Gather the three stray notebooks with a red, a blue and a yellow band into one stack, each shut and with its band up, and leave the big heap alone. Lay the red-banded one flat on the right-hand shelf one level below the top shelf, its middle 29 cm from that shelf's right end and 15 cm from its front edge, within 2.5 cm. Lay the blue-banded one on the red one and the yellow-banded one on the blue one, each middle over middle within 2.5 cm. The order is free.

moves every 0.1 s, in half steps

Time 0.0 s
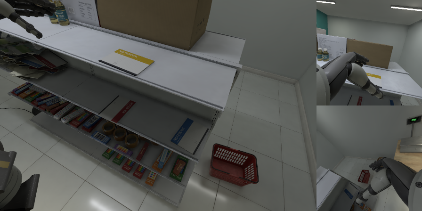C545 R513542243508549587593528475080t513490603i518589604m503590605r489590602l476588586e507555146 L435536350582553520502531405081t513510603i518411604m503411605r489410602l476412586e354583336

hold
L512506508500496500500t500497501i500503501m500504500r500504500l500503501
L529512521502492499500t500493501i500507501m500507500r500507500l500505503
L552522536503486501500t500490501i500510501m500510500r500510500l500507504
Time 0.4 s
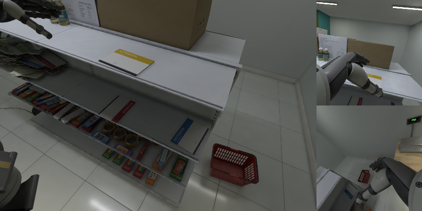C545 R513542243508549587593528475080t513490603i518589604m503590605r489590602l476588586e507555146 L438537352582553522505532405081t513508604i518414605m503414605r490414602l477415587e355583337

L570528548503480501500t500489500i500511500m500511500r500511500l500506503
L580534558502476499500t500489500i500510500m500511500r500511500l500507503
L580536559504474499500t500489500i500510500m500511500r500511500l500507502
L580540559504474499500t500489500i500511500m500511500r500511500l500509502
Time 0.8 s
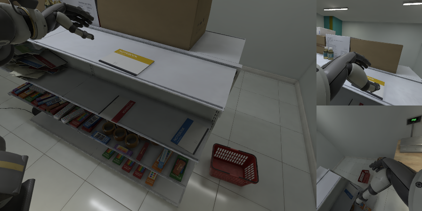C545 R513542243508549587593528475080t513490603i518589604m503590605r489590602l476588586e507555146 L457545366576553539523534409051t513493605i518429606m503429605r490429602l477424591e363576343

L580540559502472499500t500488500i500511500m500512500r500511500l500510501
L567536552502476499500t500492500m500508500l500508500
L547528540502482499500t501488498i500506499m500503499r500505500l500508500
L531520531502486499500t500502500i500502500m500501500r500501500l500500499e554522531
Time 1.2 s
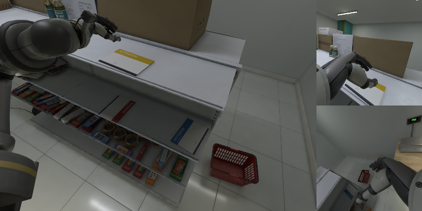C545 R513542243508549587593528475080t513490603i518589604m503590605r489590602l476588586e507555146 L469552377568552551538535414029t513480604i518439605m503438605r490438602l477435592e379575353

L527520526500488500500t499500500i500503500m500503500r500503500l500501500
L532522528498488501500t499500500i500501500m500500501r500503500l500504500e546516521
L535528536498484501500t502479495i500510498m500505499e525474503
L536534540497482499500t500499500i500501500m500501500l500502500e508434488
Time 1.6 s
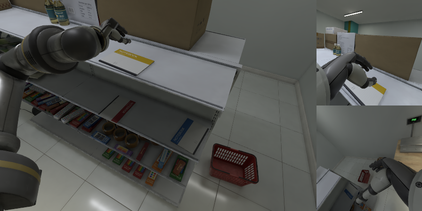C545 R513542243508549587593528475080t513490603i518589604m503590605r489590602l476588586e507556146 L476558384562553558547534419018t513473603i518445604m503441605r490441602l477439592e389576357

L536534540497484499500t500499500i500501500m500502500l500501500e514418482
L538548550493484503500t499509502i500496501e530436489
L539564564485484506500e542462499
L524572568479490508500e531500508
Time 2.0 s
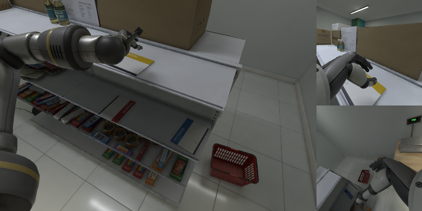C545 R513542243508549587593528475080t513490603i518589604m503590605r489590602l476588586e507555146 L484570396553559561556529422025t513479604i518442605m503441605r490441602l477439592e395562355

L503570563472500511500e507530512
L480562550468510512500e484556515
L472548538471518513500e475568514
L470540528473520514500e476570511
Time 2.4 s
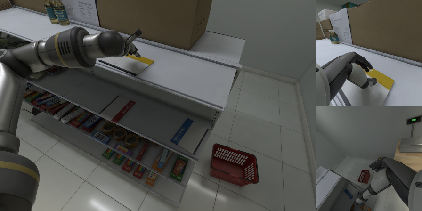C545 R513542243508549587593528476080t513490603i518589604m503590605r489590602l476588586e507555146 L480583406551575541547516413026t512480604i518442605m503441605r490441602l477439592e393572358

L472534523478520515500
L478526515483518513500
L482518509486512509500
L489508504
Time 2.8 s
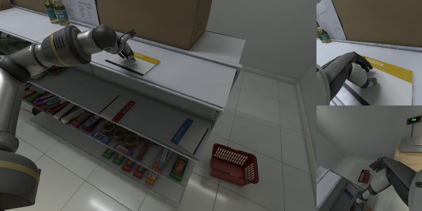C545 R513542243508549587593528476080t513490603i518589604m503590605r489590602l476588586e507555146 L476588409549583526536508407026t512480604i518442605m503441605r490441602l477439592e389577357

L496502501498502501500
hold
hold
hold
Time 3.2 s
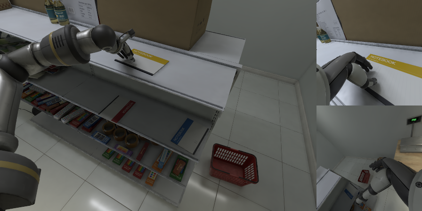C545 R513542243508549587593528476080t513490603i518589604m503590605r489590602l476588586e507555146 L475588409548584525535508407026t512480604i518442605m503441605r490441602l477439592e388576357

L515500501e523520510
L527500505e535522514
L533502509e528490506
L541500508e530436495
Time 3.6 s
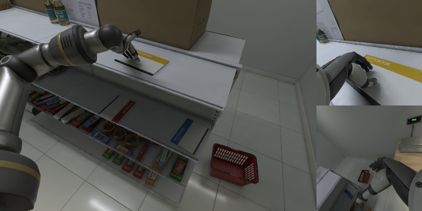C545 R513542243508549587593528476080t513490603i518589604m503590605r489590602l476588586e507555146 L481589410548584525535507407026t512480604i518442605m503441605r490441602l477439592e393578359

L553498504e541416489
L555498503500500500500e545432489
L544502505
L526502505
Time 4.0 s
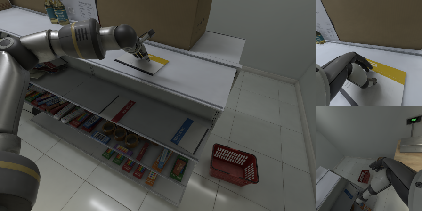C545 R514542243508549587593528475080t513490603i518589604m503590605r489590602l476588586e507555146 L492589411548584525535508407026t512480604i518442605m503441605r490441602l477439592e402563356

L507500502
hold
hold
hold
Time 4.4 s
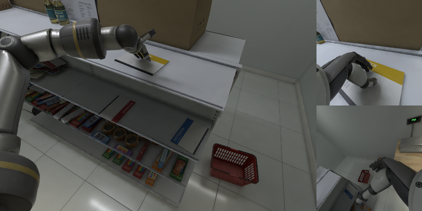C545 R513542243508549587593528475080t513490603i518589604m503590605r489590602l476588586e507555146 L492588411548584525535508407026t512480604i518442605m503441605r490441602l477439592e403562356

L500504500
L500508500
L500510500
L500512500
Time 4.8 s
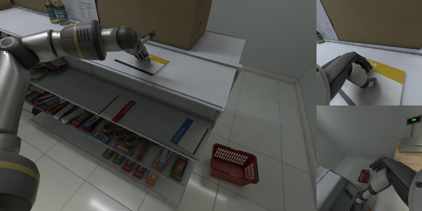C545 R513542243508549587593528476080t513490603i518589604m503590605r489590602l476588586e507555146 L492590411548584525535508407026t512480604i518442605m503441605r490441602l477439592e403563356

L500514500
L500500500
hold
hold
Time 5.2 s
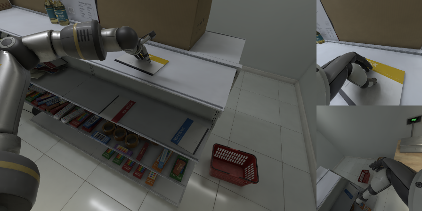C545 R513542243508549587593528475080t513490603i518589604m503590605r489590602l476588586e507556146 L492590411548584525535508407026t512480604i518442605m503441605r490441602l477439592e403563356

hold
hold
hold
L501508502
L501514502
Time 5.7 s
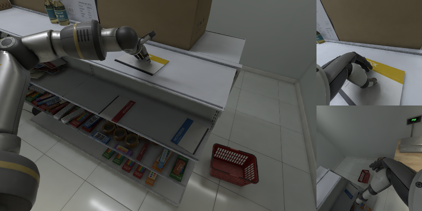C545 R513542243508549587593528476080t513490603i518589604m503590605r489590602l476588586e507555146 L492590411548584525535508407026t512480604i518442605m503441605r490441602l477439592e403563356

L500514500
hold
Lr498500501
hold
L497512499
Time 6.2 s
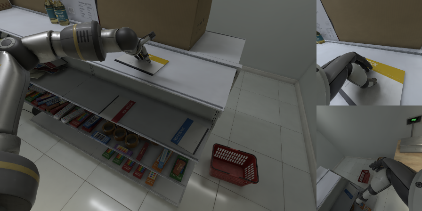C545 R513542243508549587593528476080t513490603i518589604m503590605r489590602l476588586e507556146 L492590411548584526535509407026t512480604i518442605m503441605r490441602l477439592e402563357

L486512486
L471514468r498500501
L461514453
L457514448
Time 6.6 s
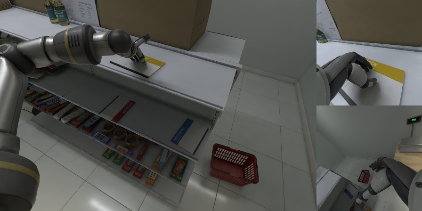C545 R513542243508549587593528476080t513490603i518589604m503590605r489590602l476588586e507556146 L486590404548584526535509407026t512480604i518442605m503441605r490440602l477439592e396570358

L466514455e478600515
L480512465r498501501e491572510
L485512471e484512497
L481514473e470474488
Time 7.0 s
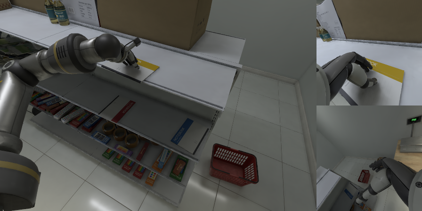C545 R513542243508549587593528476080t513490603i518589604m503590605r489590602l476588586e507556146 L480590396548583526535509407026t512480604i518442605m503441605r490439602l477439592e392581359

L478514470r498503500
L475514469
L483502479
L494484489
